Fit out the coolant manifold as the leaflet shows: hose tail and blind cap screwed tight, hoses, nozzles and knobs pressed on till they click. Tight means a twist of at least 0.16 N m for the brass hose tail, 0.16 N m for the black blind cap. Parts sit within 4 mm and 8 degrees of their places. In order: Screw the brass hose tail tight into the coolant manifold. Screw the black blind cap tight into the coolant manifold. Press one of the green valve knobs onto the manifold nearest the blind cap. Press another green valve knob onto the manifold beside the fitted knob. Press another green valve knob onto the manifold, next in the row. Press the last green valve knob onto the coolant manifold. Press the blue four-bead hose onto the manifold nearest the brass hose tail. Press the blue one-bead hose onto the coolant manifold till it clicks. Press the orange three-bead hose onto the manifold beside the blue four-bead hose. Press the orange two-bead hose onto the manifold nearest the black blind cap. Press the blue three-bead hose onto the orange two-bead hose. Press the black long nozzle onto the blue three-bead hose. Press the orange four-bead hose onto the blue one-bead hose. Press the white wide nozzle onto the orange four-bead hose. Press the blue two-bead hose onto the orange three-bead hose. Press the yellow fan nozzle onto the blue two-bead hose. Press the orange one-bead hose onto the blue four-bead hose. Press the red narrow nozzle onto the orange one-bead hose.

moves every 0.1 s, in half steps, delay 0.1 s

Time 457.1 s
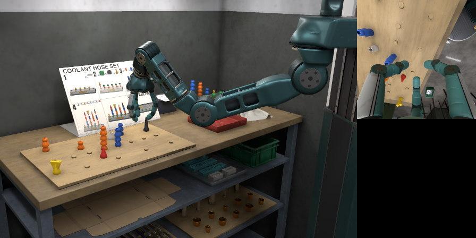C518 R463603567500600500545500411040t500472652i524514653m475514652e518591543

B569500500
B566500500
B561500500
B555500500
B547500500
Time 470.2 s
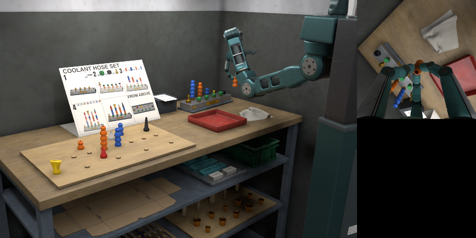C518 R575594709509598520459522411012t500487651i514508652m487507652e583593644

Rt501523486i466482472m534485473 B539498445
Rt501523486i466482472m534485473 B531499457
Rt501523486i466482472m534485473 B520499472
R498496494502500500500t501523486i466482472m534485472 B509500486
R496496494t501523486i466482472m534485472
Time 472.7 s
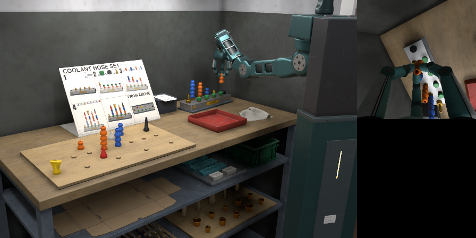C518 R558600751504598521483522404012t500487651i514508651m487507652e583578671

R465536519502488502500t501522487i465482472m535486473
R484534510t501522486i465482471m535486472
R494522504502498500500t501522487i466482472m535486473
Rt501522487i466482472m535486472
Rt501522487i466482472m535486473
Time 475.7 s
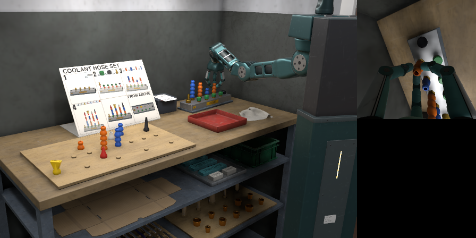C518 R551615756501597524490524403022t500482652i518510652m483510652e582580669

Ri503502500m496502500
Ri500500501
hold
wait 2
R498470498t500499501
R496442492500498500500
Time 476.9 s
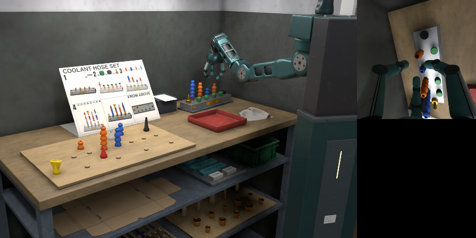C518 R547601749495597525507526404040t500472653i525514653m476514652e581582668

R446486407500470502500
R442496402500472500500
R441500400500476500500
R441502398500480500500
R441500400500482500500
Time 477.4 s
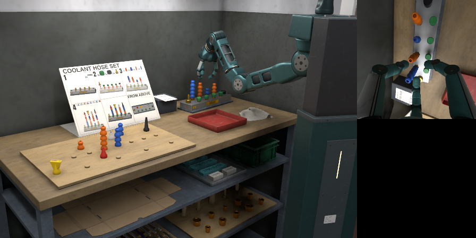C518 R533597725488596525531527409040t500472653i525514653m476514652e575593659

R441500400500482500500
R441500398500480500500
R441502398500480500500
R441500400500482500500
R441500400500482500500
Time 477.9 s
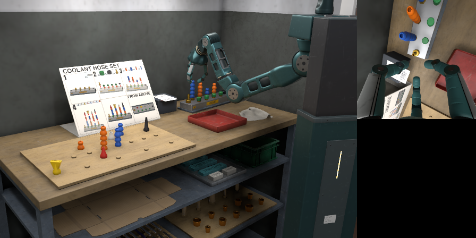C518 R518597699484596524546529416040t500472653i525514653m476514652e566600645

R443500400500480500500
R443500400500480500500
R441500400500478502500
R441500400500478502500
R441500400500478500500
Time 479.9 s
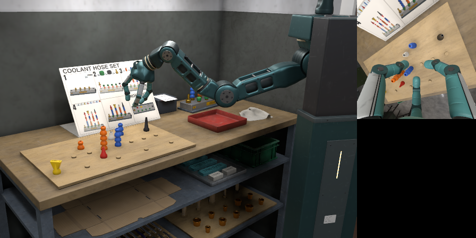C518 R456598595470595510590532470040t500472653i525514653m476514652e544587590

R456558425500496502500
R467558443
R477548463
R488526484
R496510496
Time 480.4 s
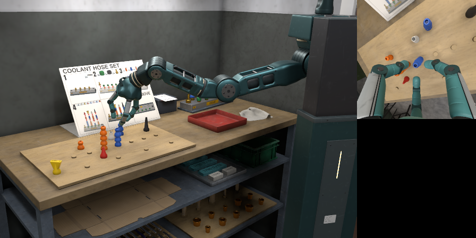C518 R446611578469595509591532475040t500472653i525514653m476514652e542580581

hold
hold
hold
R492518500
R484534500
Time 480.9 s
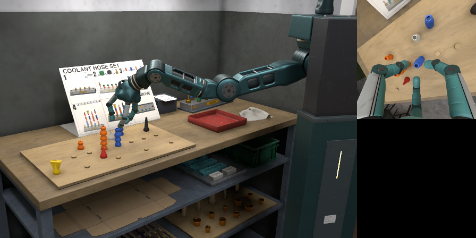C518 R446612578468594509591533474040t500472653i525514653m476514652e543580581

R488538500
R496530500
R500520500
hold
hold
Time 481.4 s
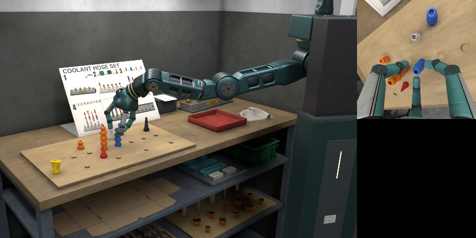C518 R443620577469595509591533474040t500472653i525514653m476514652e542578581

hold
Rt500504500i497498500m502499501
Rt500506500i495497500m503498501
Rt500506500m504498500
Rt500506500i495497500m505497500
Rt500506500i495497500m505497500
Rt500506500i495497500m505497500
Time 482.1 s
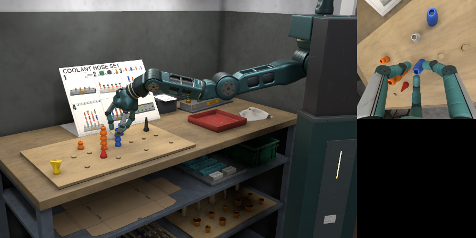C518 R443620577469595509591533474029t500478653i520511653m479512653e542578581

Rt500506500i495497500m505497500
Rt500506500i495497500m505497500
Rt500506500i495497500m505497500
Rt500506497i492496496m507496496
Rt500516490i479488486m521488486
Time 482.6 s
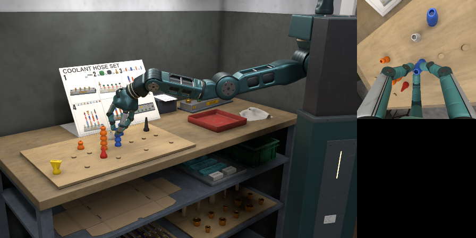C518 R443620578468594509591533474016t500485654i515509654m485509654e542578581

Rt500526482i468482474m531482474
Rt500527481i466481471m534481472
Rt500526483
hold
hold
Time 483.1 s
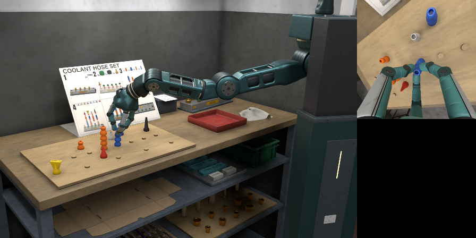C518 R444620577469595509591532474013t500488651i514508653m486508653e542578581

R498488502
R500476502
R498470500
R500476500
hold
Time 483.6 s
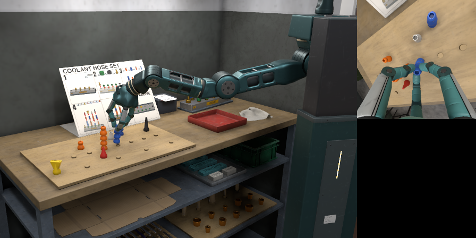C518 R444616578469595509591533474012t500488651i514508653m486508652e542577581

R500494500
hold
hold
R502498500
R502488500e498488498
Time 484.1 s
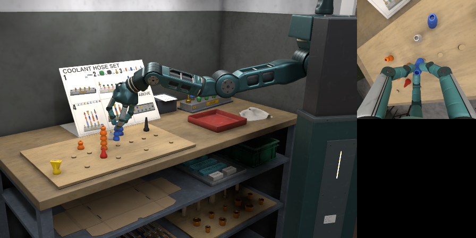C518 R443614578469595509591533474012t500488651i514508653m486508652e542576581

R500474500t500524485i466481471m534481472e500470500
R500458500e500454500
R502454500e500452500
R502458500e498458498
R500472500i465482471m534482472e500472500
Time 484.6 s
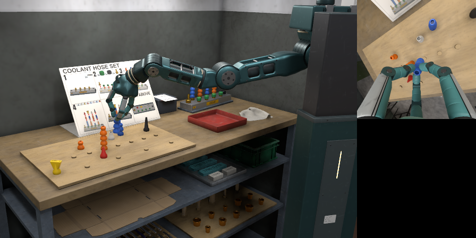C518 R444605578469595509591533474012t500488651i514508653m486508652e542568581

R500488500i465482471m534482472
Ri465482471m535482472
Ri465482471m535482472
Ri465482471m535482472
Ri465482471m535482472
R504492504500502500500i465482471m535482472
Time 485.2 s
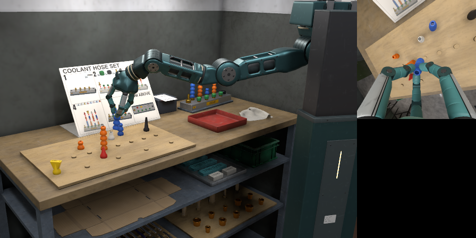C518 R444603578469595509591533474012t500488651i514508653m486508652e542565581

R513474520500510500500i465482470m535482471
R525454541498518498500i465482470m535482471
R536438561496522498500i465482470m535482471
R544432573496524498500i465482470m535482471
R552442583498524498500i465482470m535482471
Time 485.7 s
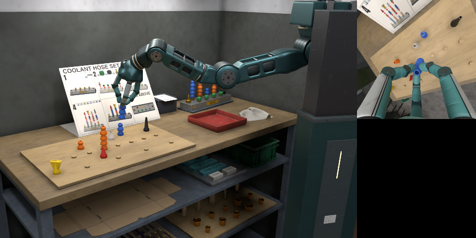C518 R449593587470595511587532463012t500488651i513508653m486508652e542568584

R556458591498522498500i465482470m535482471
R558476596498522498500i465482470m535482471
R560488598498524496500i465482470m535482471
R561496600500522496500i465482470m535482471
R561498600500520496500i465482470m535483471
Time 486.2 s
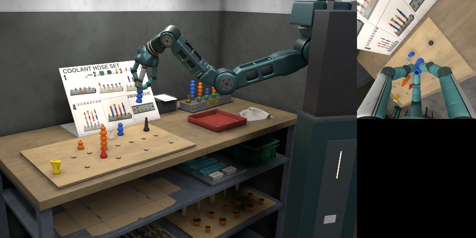C518 R464585610474595514578530445012t500488651i513508652m486508652e543576593

R561500600498518496500t500523486i465483471m535483472
R559500600498516496500i465483471m535483472
R559500602498516498500i465483471m535483472
R559502600500516498500i465483471m535483472
R561500600500518498500i465483471m535483471
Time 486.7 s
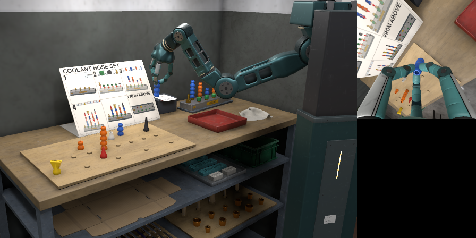C518 R479585636477596517569528433012t500488651i513508652m486508652e547584607

R562500598498518496500i465483471m535483471
R560498598498516496500i465483470m535483471
R559500600498516498500i464483470m535483471
R559500600498516498500i464483470m536483471
R560500598500516498500i464483470m536483471
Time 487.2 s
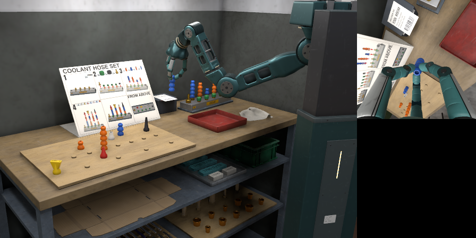C518 R495585662482597518559525423012t500488651i513508652m486508652e552587623

R560498598500518498500i464483470m536483471
R560500598498518498500i464483470m536483471
R560498598498516498500i464483470m536483471
R562498598500516498500i464483470m536483471
R562500598500516498500i464483470m536483471
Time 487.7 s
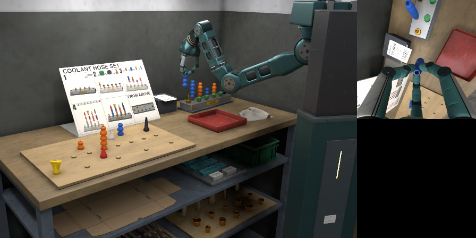C518 R511585687486597519548523415012t500488651i513508652m486508652e559586638

R560500598500516498500i464483470m536483470
R559498600500516498500i464483470m536483470
R560498598498518498500i464483470m536483470
R560498598498518498500i464483470m536483470
R560500598500516500500i464483470m536483470
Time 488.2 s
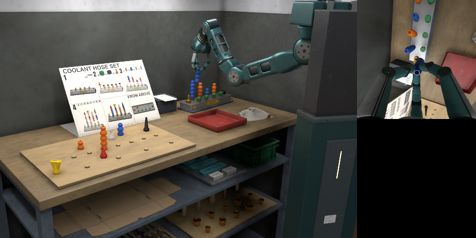C518 R526585713491598519534521409012t500488651i513508652m486508652e568582652

R560500598500516500500i464483470m536483470
R560500598500516498500t500522487i464484470m536483470
R560498598500516498500i464484470m536483470
R560500598500516498500i464483470m536483470
R556508591500516500500i464483470m536483470
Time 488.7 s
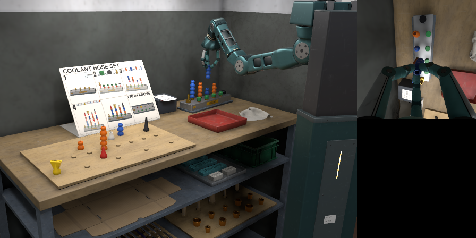C518 R542585738496598519521519404012t500488651i513508652m486508652e577572665

R550518581500512500500i464483470m536483470
R536528561502506500500i464484470m536483470
R521528539i464484470m536483470
R508518516i464484469m536483470
Ri464483469m536483470
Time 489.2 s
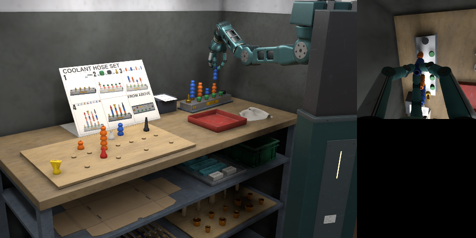C518 R552591755497598519515519403012t500488651i513508652m486508652e584563672

Ri464483469m536483470
Ri464484470m537483470
Ri464484470m537483470
Ri464484470m536483470
Ri464484470m536483470
Rt500521488i463484470m537483470
R500506500i463484470m537483470
R498524504i464484470m537483470
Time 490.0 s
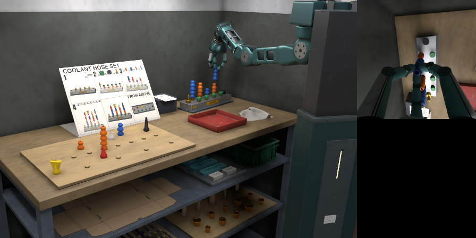C518 R552591755497598519515520403012t500488652i513508652m486508652e584563672

R498538508502500500500i464484470m537483470
R498536506i464484470m537483470
R500526502i463484470m537483470
R500520500i463484469m537483470
R500520500i463484470m537483470
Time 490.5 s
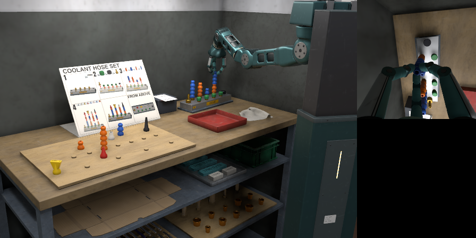C518 R552598756497598520515520403012t500488652i513508652m486508652e585566672

Ri463484469m536484470
Ri463484469m536484470
Ri463484469m536484470
Ri463484469m536484470
Rt500514493i474488482m526488483
Rt500503499i493497497m507497497
Rt500499500i501500500m499500500
Rt500499500i501501500m499501500
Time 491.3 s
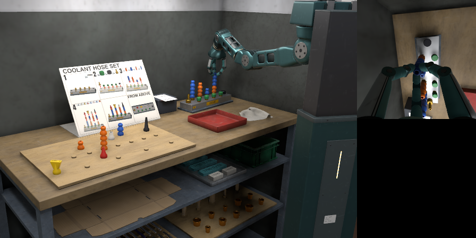C518 R552599756497598521515521403013t500487652i514508652m486508652e585567671

Rt500498500i501501500m499501500
Rt500498500i502501500m498501500
Rt500492500i506503500m494503500
Rt500488500i511506500m489506500
Ri509505500m488507500
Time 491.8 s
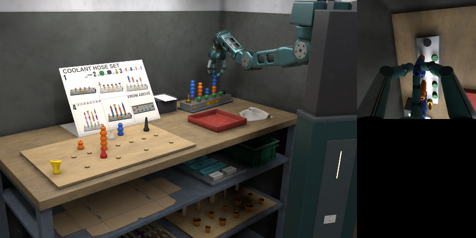C518 R552600756497598520515520403021t500483652i517510653m483510652e585568671

Ri505503500m495503500
Rm501500500
Rt500499500i499500500
Rm502499500
R500500500
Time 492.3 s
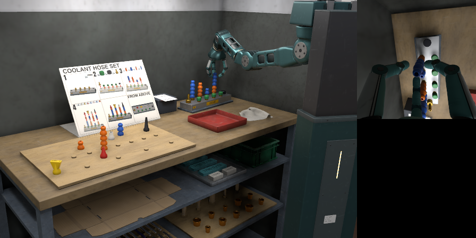C518 R552600756497598520515520403040t500473652i525514653m475514652e585568671

hold
hold
R498472496
R492448488
R473450457500496500500
R454474425498494500500
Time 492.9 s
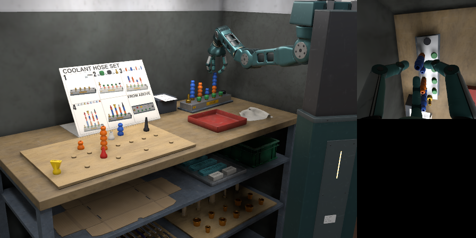C518 R551594754497598520515521403039t500472652i524514653m476514652e584566672

R442492406498492500500
R440498404498492500500
R440502404498492498500
R440502404496490498500
R440502404496490500500
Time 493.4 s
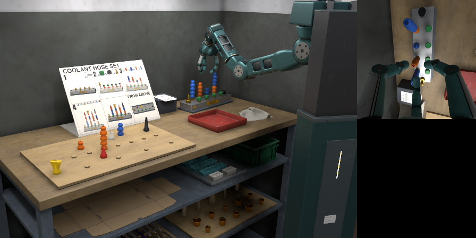C518 R536591731496598520522520405039t500472652i524514653m476514652e576577662

R440500404498492500500
R440500402498492500500
R440500402498492498500
R440500404498492498500
R440500406498492500500
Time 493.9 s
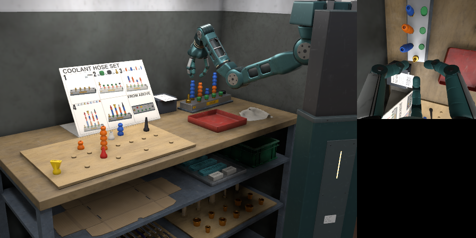C518 R520591706494598518529519406039t500472652i524514653m476514652e566584649

R442500406498490500500
R442500404498492500500
R440498404498492500500
R440498404498492500500
R440498406498490500500
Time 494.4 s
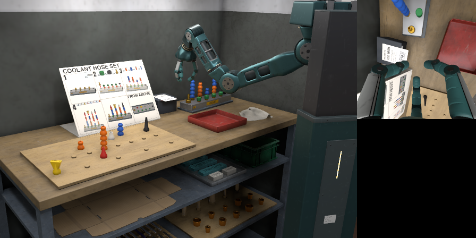C518 R505591681493598517536518409039t500472652i524514653m476514652e557585635

R442500406498490498500
R442500406498492498500
R440500404498492500500
R440504404498490500500
R442510404498488500500
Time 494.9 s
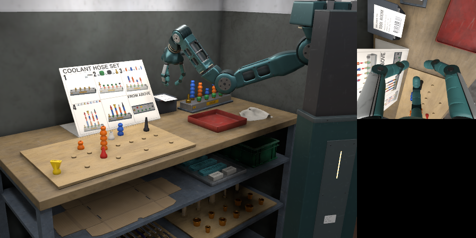C518 R490591656493599515543516411039t500472652i524514653m476514652e549582620

R444522409498490500500
R444532411
R448546415
R450558421500498502500
R456568429
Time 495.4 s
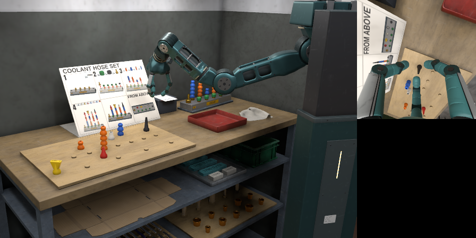C518 R475600633492599513548515414039t500472652i524514653m476514652e545579606

R462572437
R471562451
R479546465
R488524484
hold
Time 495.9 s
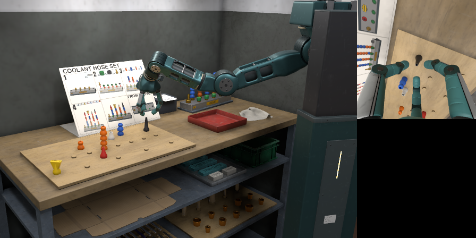C518 R467615620492599514549516414039t500472652i524514653m476514652e544578598

hold
hold
hold
hold
R502524504
R502550508500500498500
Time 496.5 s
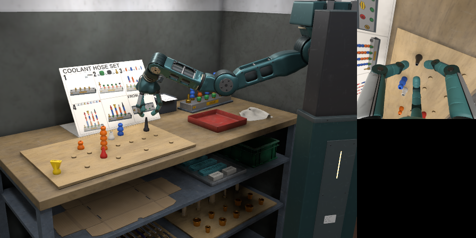C518 R467615620492599513549516414039t500472652i524514653m476514652e544578597

R502568506
R500566502
R500558500
R500542500
R500522500
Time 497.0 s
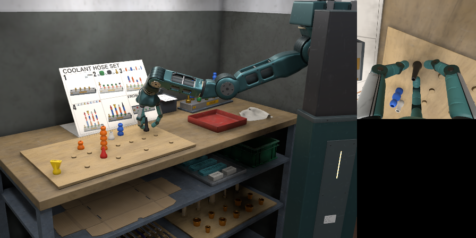C518 R467630621493599513549515414039t500472652i524514653m476514652e546582598

hold
hold
Rt500502500i498499500m502499500
Rt500504500i496497500m504498500
Rt500504500
Rt500504500i496498500m504498500
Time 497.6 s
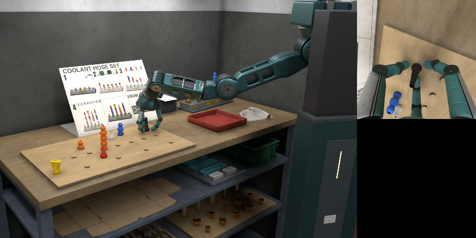C518 R467633621493599513549515414036t500474652i523513652m477513652e546583598

Rt500504500i496498500m504498500
Rt500504500i496498500m504498500
Rt500504500i496498500m504498500
Rt500504500i496498500m504498500
Rt500501500i499499500m501499500
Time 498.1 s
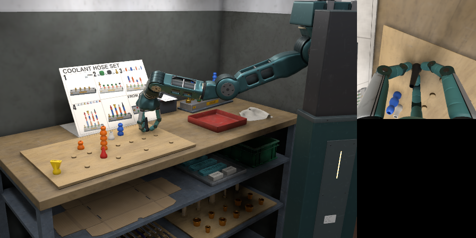C518 R467633621492599513549515414023t500480652i517510653m482510653e546583598

Rt500510495i486492492m514492492
Rt500521488i474485482m526485482
Rt500527484i467481474m533481474
Rt500525485i469482476
R500500500m531482476
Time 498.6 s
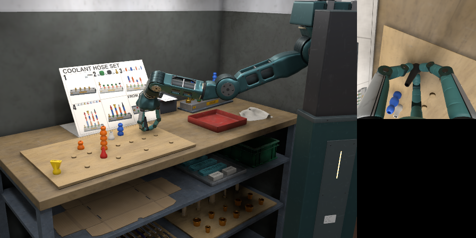C518 R467633621492599513549515414016t500483651i513508651m485509651e546583598

R500490500i471483477
R500480500i471483478
R500472500
R500474500
R500484500
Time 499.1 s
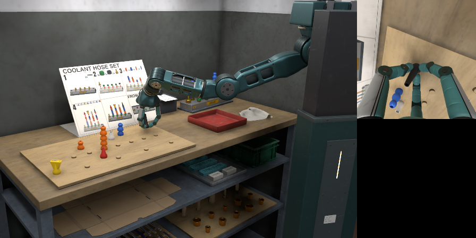C518 R467629621492599513549515414016t500483651i513508651m485509651e546582598

hold
hold
R512480518500502500500
R523458537
R535438553502504500500
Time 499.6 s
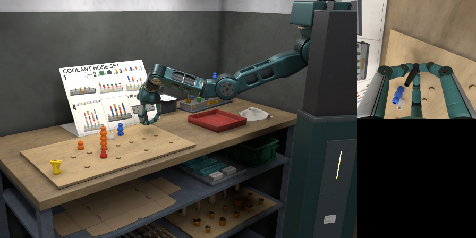C518 R468625623492599514548516414016t500483651i513508651m485509651e546582598

R540426561502504500500
R542422567502504500500
R542420567502504500500
R542420567500504498500
R542420567500506498500
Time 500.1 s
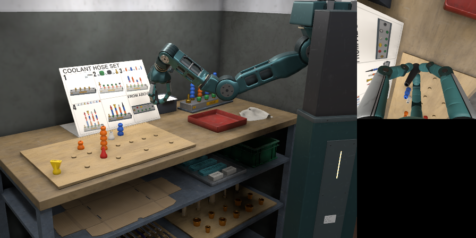C518 R479606639492598515545517413016t500483651i513508651m485509651e548586607

R542424571
R546432573502504500500i472483478m530481476
R550444579502506500500m530481477
R554460585504508500500m530481477
R558476592504510500500m530481477
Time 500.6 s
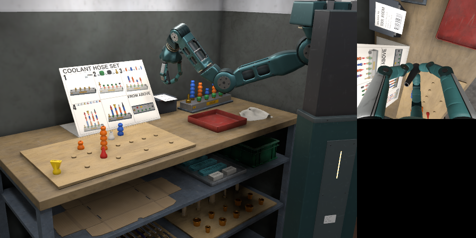C518 R491588658493598516541518411016t500483651i513508651m485509651e548581618

R560488594504510500500m530481477
R560496594502510500500m530481477
R560498594502508500500m530481477
R560500594504508500500m530481477
R560500594504510500500i472483479m530481477
